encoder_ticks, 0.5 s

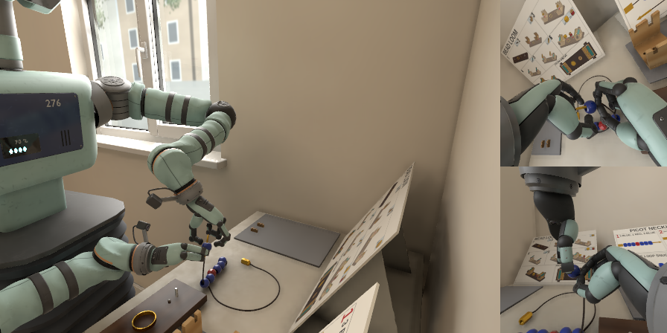R joints 24 15 -69 97 -49 -69 159, 419 79 894, 64 67 -38, 75 -41 53, 0, tips 15 31 90, 16 42 91, 5 38 52. L joints 74 45 -86 121 75 -107 144, 411 99 904, -10 0 -99, -97 -22 10, 14, tips 14 -21 90, 15 -57 91, 5 -38 53. Torso joints 291. Base. Camera 686 -384 1242, -33 91 -27, 94 34 0
2322,2214,1263,3156,1488,1267,3856,0,15,31,90,16,42,91,5,38,52,2895,2559,1066,3426,2906,830,3684,14,14,-21,90,15,-57,91,5,-38,53,291,0,0,2048

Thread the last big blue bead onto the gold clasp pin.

2322,2213,1263,3156,1489,1267,3854,0,16,41,86,18,32,84,5,38,53,3003,2445,984,3334,3113,655,3707,14,14,-20,90,15,-57,91,5,-37,61,291,0,0,2048
